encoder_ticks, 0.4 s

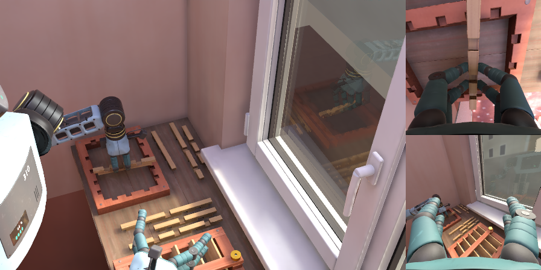R joints 28 27 -7 120 -80 69 -116, 448 -51 1220, 17 98 -7, 98 -17 -13, 112, tips 19 -66 131, 19 66 131, -19 66 131, -19 -66 131. L joints -42 12 48 132 38 -102 89, 181 459 850, 2 3 -100, 39 -92 -2, 9, tips 19 12 130, 19 -13 131, -19 -13 131, -19 12 130. Torso joints 738. Base. Camera 590 -692 2076, -10 73 -67, 99 15 1
2367,2352,1963,3408,1136,2832,728,112,19,-66,131,19,66,131,-19,66,131,-19,-66,131,1565,2190,2593,3555,2478,889,3063,9,19,12,130,19,-13,131,-19,-13,131,-19,12,130,738,0,0,2048

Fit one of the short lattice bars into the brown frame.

2366,2352,1964,3408,1137,2832,728,112,19,-66,131,19,66,131,-19,66,131,-19,-66,131,1590,2177,2555,3532,2433,877,3138,0,19,-17,112,19,30,96,-19,30,96,-19,-30,96,738,0,0,2048
